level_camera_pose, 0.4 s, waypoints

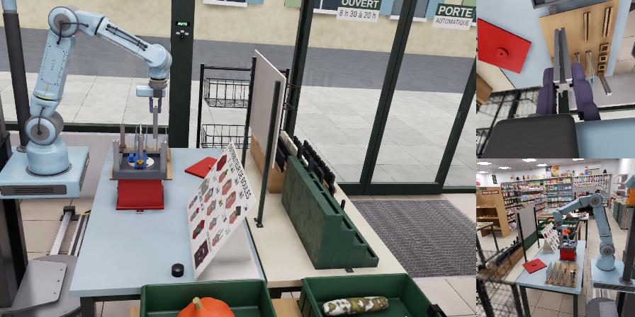R -258 515 1502, 1 100 0, -98 1 -18, 17. Base. Camera 1625, 4 42 91, 100 -9 0
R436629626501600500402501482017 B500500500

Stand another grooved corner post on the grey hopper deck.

R445634614501600499401501483000
